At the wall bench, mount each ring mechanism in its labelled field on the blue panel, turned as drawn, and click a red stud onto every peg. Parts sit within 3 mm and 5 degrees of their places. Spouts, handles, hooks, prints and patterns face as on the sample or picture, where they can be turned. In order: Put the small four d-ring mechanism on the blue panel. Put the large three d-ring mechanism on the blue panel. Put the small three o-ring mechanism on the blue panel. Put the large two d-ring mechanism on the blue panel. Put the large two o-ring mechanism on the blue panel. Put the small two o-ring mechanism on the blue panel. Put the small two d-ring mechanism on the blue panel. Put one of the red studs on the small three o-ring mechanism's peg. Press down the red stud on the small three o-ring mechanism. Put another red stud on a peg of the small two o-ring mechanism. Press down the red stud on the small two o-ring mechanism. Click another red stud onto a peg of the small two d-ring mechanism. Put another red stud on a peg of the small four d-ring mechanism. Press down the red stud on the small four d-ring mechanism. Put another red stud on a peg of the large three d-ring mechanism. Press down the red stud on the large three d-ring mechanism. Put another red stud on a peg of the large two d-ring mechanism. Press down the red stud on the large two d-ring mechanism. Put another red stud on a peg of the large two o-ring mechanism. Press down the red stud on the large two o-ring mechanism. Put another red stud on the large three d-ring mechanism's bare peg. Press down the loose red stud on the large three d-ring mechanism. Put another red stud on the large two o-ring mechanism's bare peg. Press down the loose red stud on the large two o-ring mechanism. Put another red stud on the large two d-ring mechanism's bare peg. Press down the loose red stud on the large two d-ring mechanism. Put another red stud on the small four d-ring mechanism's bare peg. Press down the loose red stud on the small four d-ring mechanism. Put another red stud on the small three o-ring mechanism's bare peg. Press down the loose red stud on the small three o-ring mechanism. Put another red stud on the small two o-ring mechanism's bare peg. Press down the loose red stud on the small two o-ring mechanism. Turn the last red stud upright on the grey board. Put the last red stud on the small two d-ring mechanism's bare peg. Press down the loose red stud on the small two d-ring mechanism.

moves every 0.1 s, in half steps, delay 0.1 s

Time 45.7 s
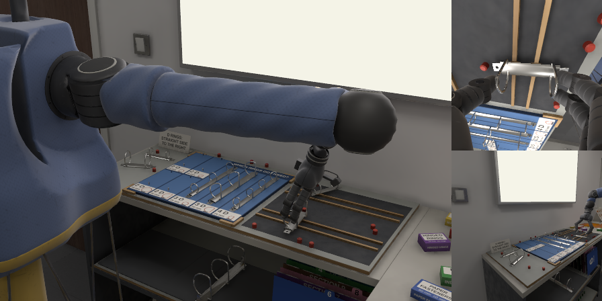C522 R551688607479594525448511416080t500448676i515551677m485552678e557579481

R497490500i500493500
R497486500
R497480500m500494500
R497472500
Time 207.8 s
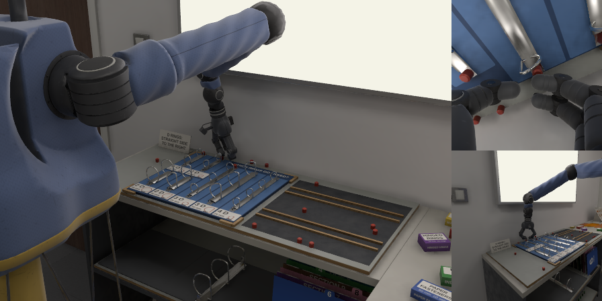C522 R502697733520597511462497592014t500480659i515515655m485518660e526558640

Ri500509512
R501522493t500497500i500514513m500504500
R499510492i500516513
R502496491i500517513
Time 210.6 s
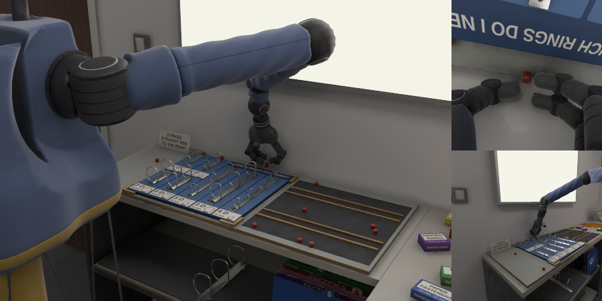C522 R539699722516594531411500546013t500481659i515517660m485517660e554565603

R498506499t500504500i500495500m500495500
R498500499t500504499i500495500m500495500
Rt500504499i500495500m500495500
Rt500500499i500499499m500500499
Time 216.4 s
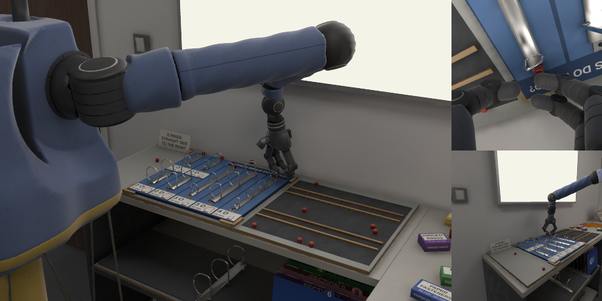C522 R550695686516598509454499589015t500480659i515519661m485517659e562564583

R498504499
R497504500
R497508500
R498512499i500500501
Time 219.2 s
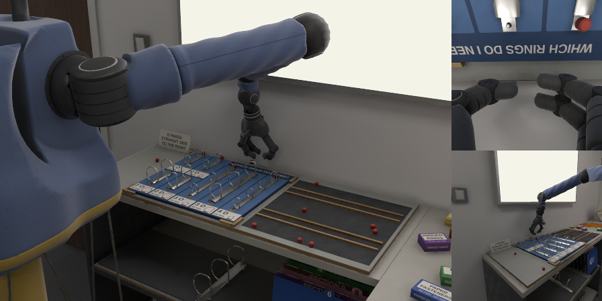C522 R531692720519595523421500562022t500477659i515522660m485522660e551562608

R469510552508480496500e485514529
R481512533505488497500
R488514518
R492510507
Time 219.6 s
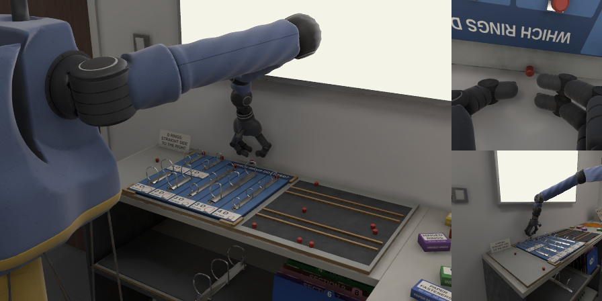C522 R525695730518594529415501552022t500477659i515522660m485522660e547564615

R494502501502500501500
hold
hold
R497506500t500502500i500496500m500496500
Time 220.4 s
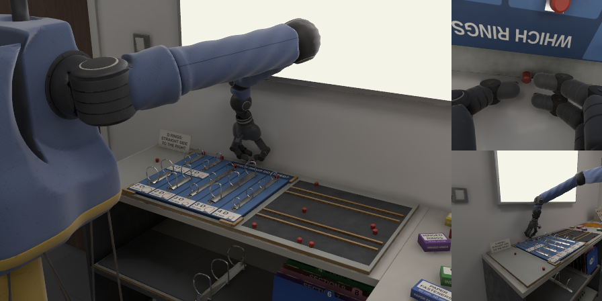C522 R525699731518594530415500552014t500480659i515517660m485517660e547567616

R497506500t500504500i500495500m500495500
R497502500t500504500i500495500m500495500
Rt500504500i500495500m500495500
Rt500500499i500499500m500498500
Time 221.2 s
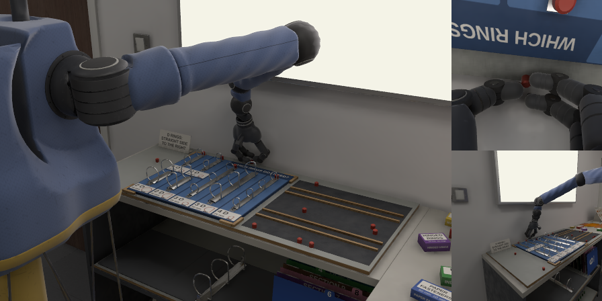C522 R525701731518594530415500552003t500484658i515513660m485508658e547569617

Rt500509496i500490495m500497499
R497496497
R499486489500502500500i500489495
R499474479500508500500i500488494m500498500
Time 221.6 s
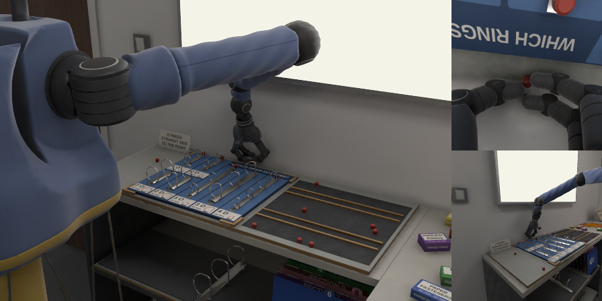C522 R525701730518594530415500552000t500486658i515514661m485504656e547568616

R499468466500520500500
R500468456500530500500t500508496i500486493e506482487
R500470452498534499500
R500472452498536499500
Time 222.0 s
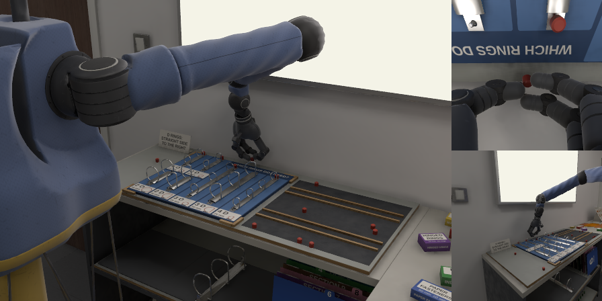C522 R526694722522594527424499566000t500486659i515514662m485502656e549565613

R500476452498536499500
R502478450500536500500
R500480449500536500500
R500486449497536500500e501496498
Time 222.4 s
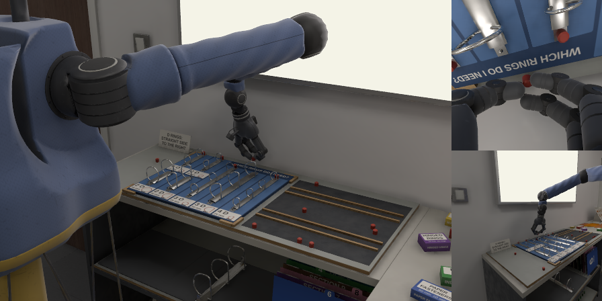C522 R527690711529594521445498583000t500486659i515514662m485502656e550562610

R500500452497534500500e498504506
R498514458498532499500e499512504
R500524472498520499500
R500520487
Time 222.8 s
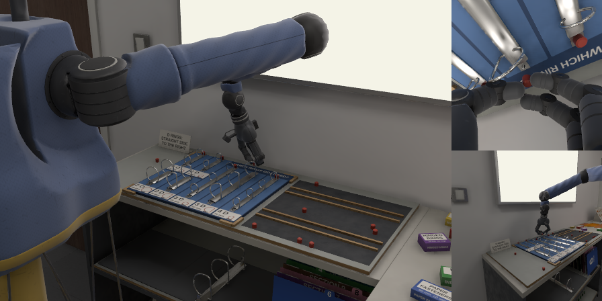C522 R527691701532594513467499594000t500486659i515514662m485502656e551562609

R498512496
hold
R496498499
Ri500486492
hold
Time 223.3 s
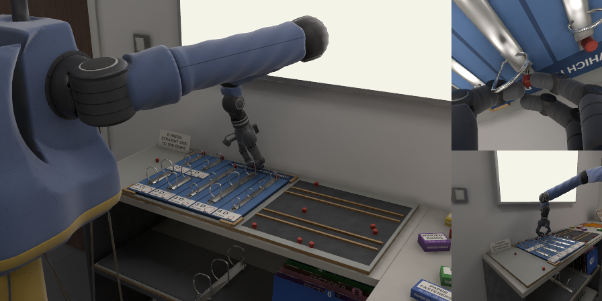C522 R527694700533594512467500595000t500486659i515514662m485502656e551564609

hold
R497500500
R497504500
R497506500
R497506500
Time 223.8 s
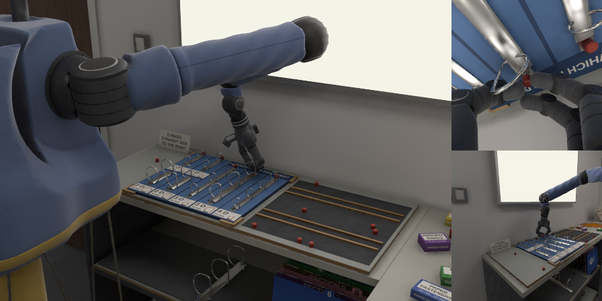C522 R527695700533594512467500595000t500486659i515514662m485502656e551565609

R498506499t500508496i500485491
R498506499
R498506499
hold
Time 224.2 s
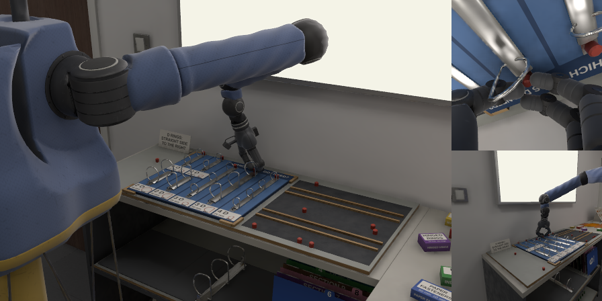C522 R527697700533594512467500595000t500486659i515513662m485502656e551566610

hold
Rt500506497i500489494
R498496499t500502499i500496498
R498490499t500499500i500501500m500501500
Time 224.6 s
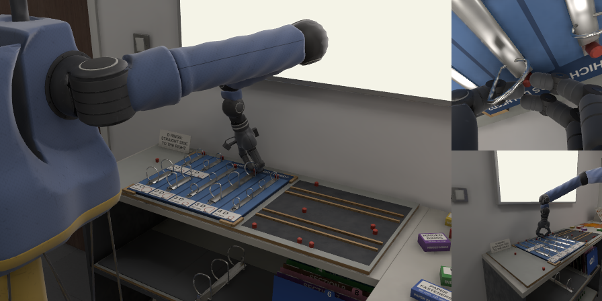C522 R527697700533594512467500595000t500486660i515513662m485502656e551567610

R498484499t500498500i500502500m500502500
R504482495498500506500t500496500i500504500m500504500
R509486492496500512500t500493499i500507499m500511501
R514492488495500516500t500496499i500504499m500512502
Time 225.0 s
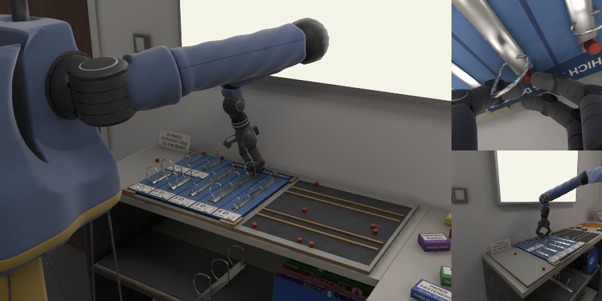C522 R528695700531594511467500595004t500483660i515515662m485504656e551566608

R517496488493500518500t500499499m500510503e515504471
R515498491495500516500i500500499
R509498495497500513500m500503502
R502500494i500499500
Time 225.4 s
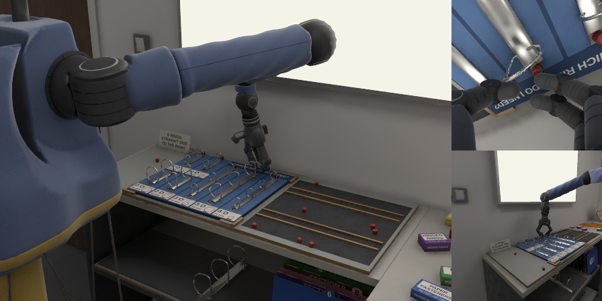C522 R531695698519598507467500595015t500480659i515519660m485516659e555566602

R500500497499500502500
R497504500m500501500
R499506502
R500508500
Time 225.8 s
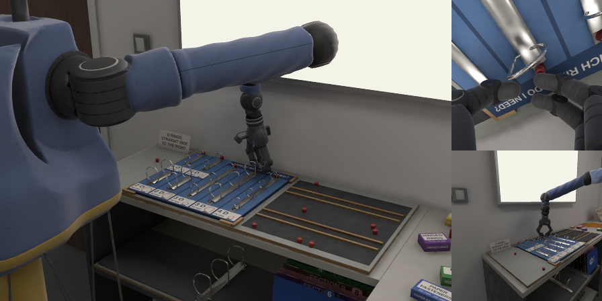C522 R532696697516599506467500595015t500480659i515518660m485517660e555567601

R498510499i500501501
R498514499i500502502
R498516499
R498518499i500505505
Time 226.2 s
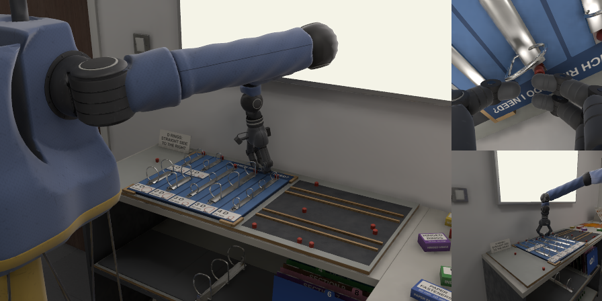C522 R532697698516599506467499595014t500480659i515515656m485518660e555568601

R498522499i500507507
R500524497i500508508
R500524497i500510510
Ri500511511
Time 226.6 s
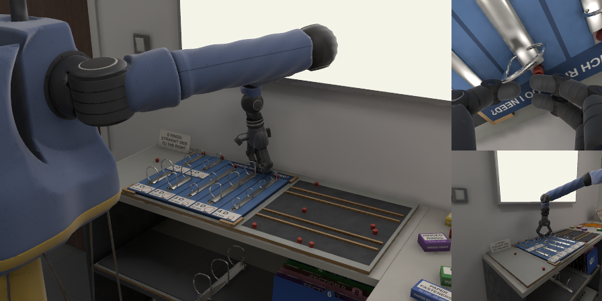C522 R532698698515599507467498595013t500480659i515513654m485518660e556569601

Ri500513513
Ri500515514
Ri500516515
R501520493t500497500i500522515m500504500
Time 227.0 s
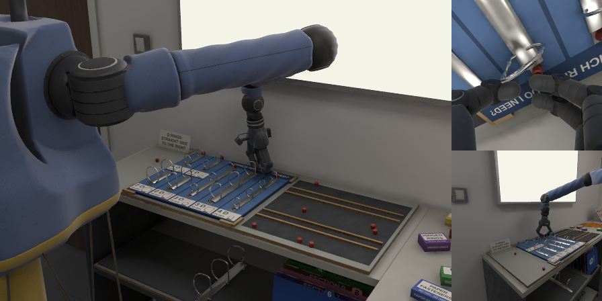C522 R532698698514599507467498594012t500480659i515512654m485518660e556569601

R499508492i500524515
R499492492i500526515m500503500
R498470493i500526513e498478499
R500452490i500523510e499470494
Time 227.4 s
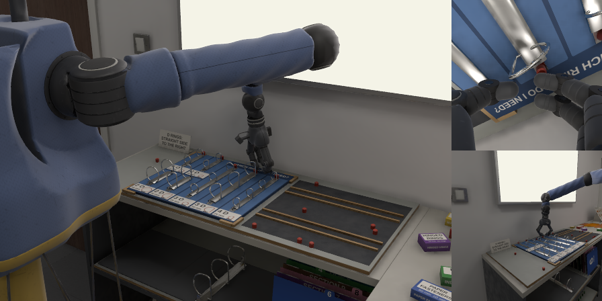C522 R533695697515599507467499594022t500478659i515522663m485522660e556568599

R508442471498500499500i500511502e509464469
R519444448i500489493
R529464426499498502500i500483491
R536490411497496503500i500486493
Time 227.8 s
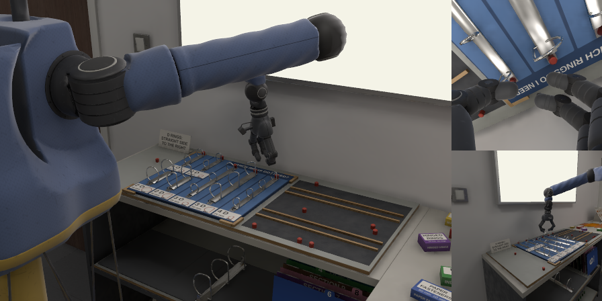C522 R536685689515599506467499594027t500477659i515532666m485522660e558560592

R540508406497496503500i500493496
R540516406497498503500e527512406
R538518405496498505500e522512410
R538518405e520516405
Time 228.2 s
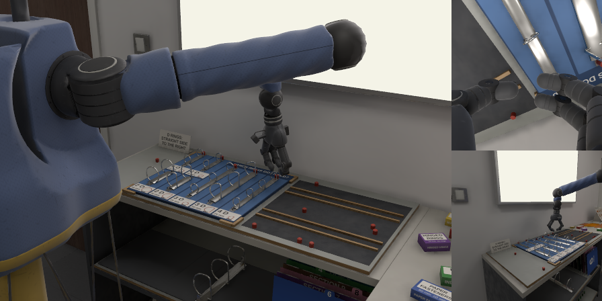C522 R545687668512599505464499593022t500477659i515522660m485522660e565561571

R538520405497498503500e517520403
R540520406499498504500e512522402
R538520408497496503500e508518404
R536518411497496503500
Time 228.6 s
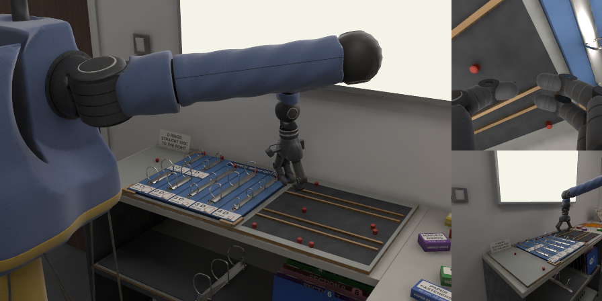C522 R554692648509599505463499593022t500477659i515522660m485522660e569565549

R529516426497498503500
R523514439
R517510457499500502500
R511508470
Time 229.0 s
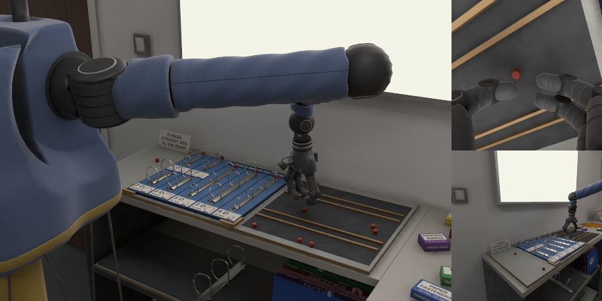C522 R561696632507600504461499592022t500477659i515522660m485522660e569568532

R504504485
hold
hold
R497504500t500502500i500496500m500496500
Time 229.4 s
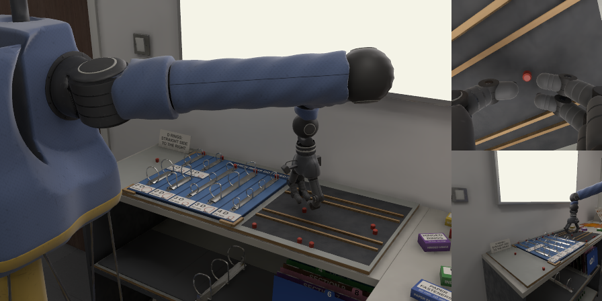C522 R562697629507600503461499592022t500477659i515522660m485522660e569570528

R497512500t500503500i500495500m500495500
R497516500t500504500i500495500m500495500e501502508
R497514500t500504500i500495500m500495500e501502508
R499508502t500504500i500495500m500495500
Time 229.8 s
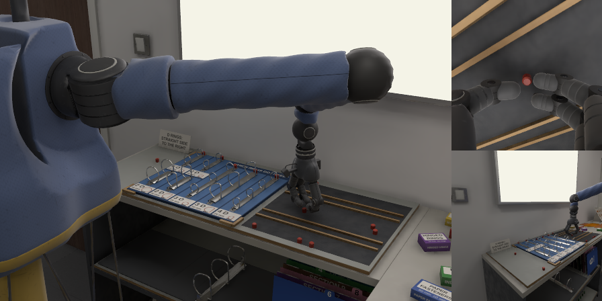C522 R562700630507600503461500592014t500481659i515517660m485517660e569570529

R498506499t500503500i500495500m500495500
R497502500t500504500i500495500m500495500
Rt500504500i500495500m500495500
Rt500499500i500500499m500495500
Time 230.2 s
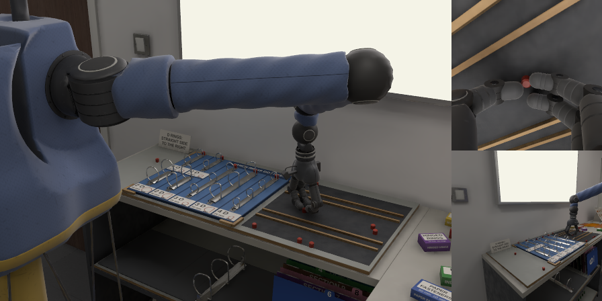C522 R562702630507600503461500592005t500484659i515513661m485511660e569571530

R498498499t500503498i500497498m500499499
Rt500506495i500494496m500498497
Rt500509494i500492496m500496496
hold
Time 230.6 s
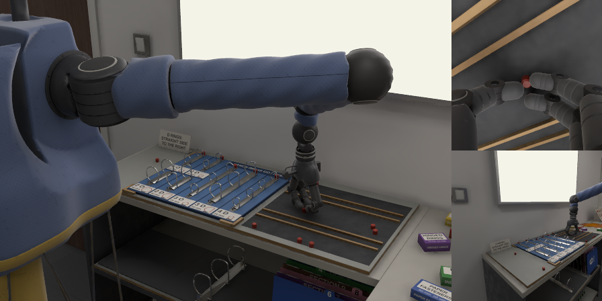C522 R562702630507600503461500592003t500485659i515513660m485507658e569571530

Rt500509495i500490495m500497499
R497494500
R493480502i500489495m500499500
R488464506m500499500
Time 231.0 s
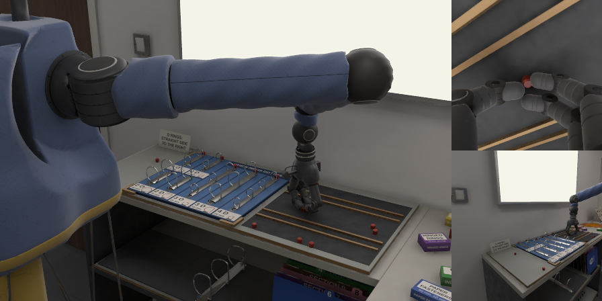C522 R562701630507600503461500592001t500486658i515514661m485504656e569570530

R471448520
R450442534500498500500
R430450549e499474558
R418464557498498499500i500487494m500499500e498472578
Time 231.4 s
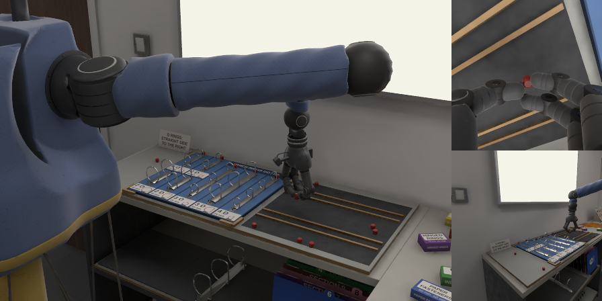C522 R554691635507600504461499592000t500486658i515514661m485503656e569567532

R411472562
R410478561499498502500
R410480561e492490586
R410482561500498500500e488488591
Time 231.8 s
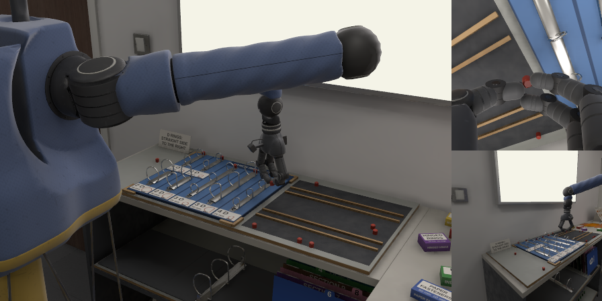C522 R535686648507600503460500591000t500486659i515513662m485502656e568562551

R410480561e484488593
R410482561502498501500e481490587
R410480561e476492591
R410480561499498502500e473492594
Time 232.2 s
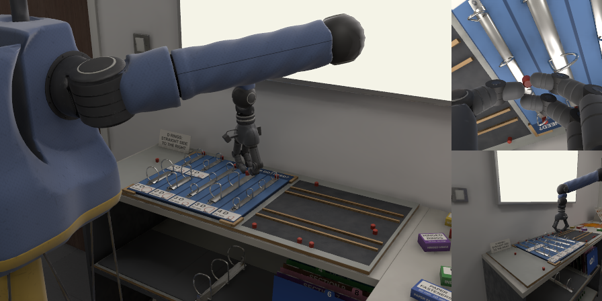C522 R516682662507600504458500591000t500486659i515513662m485502656e564558572

R410480561500496500500e469490593
R410482561e457468594
R410480561e449454595
R411480562e450470591
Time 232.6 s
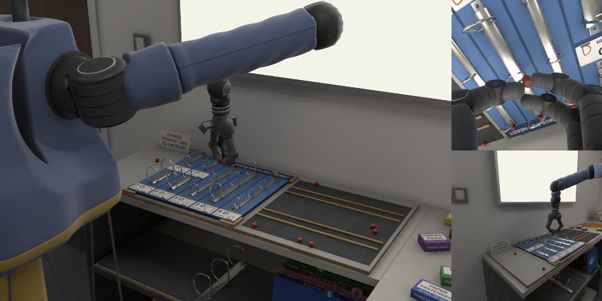C522 R496679676507600503457500590000t500486659i515513662m485502656e556554594

R413486561499498502500t500508496i500487492e451490586
R414498559e453508583
R423522551502498501500e458524574
R438544542e464536564
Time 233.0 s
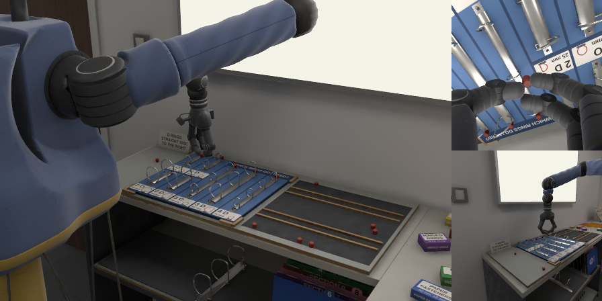C522 R478677689507600503456500590000t500486659i515513661m485502656e544549615

R459560526502498501500e475546547
R477560512
R489548504
R496532502
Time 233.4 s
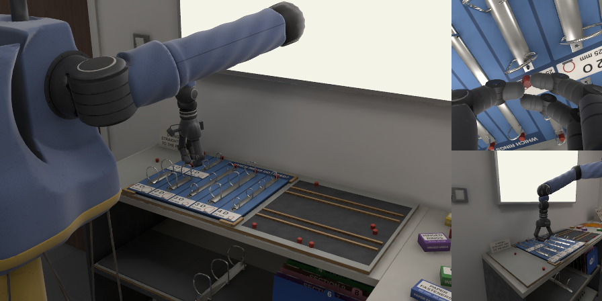C522 R470690694506600503455500589000t500486659i515513661m485502656e538557627

R498516499
R497504497
hold
hold
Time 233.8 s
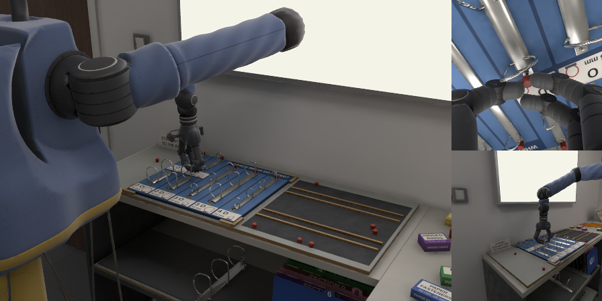C522 R470694694506600504455500589000t500486659i515513661m485502656e538561628

hold
R496502499
R494506498
R494508498
R494506498
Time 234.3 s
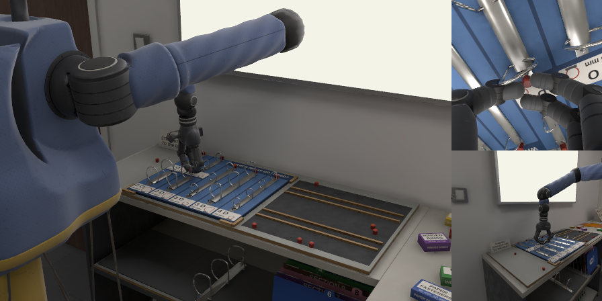C522 R470695694506600504455499589000t500486659i515513661m485502656e538562628

R494504498
R496502499
R498504499
R498506499
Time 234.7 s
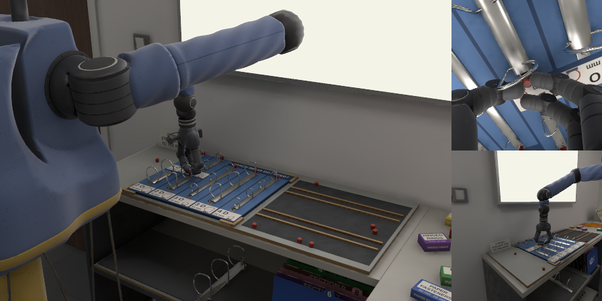C522 R469696694506600504455499589000t500486659i515513661m485502656e537563628

R498508499
R498508499
R498504499
R498500499
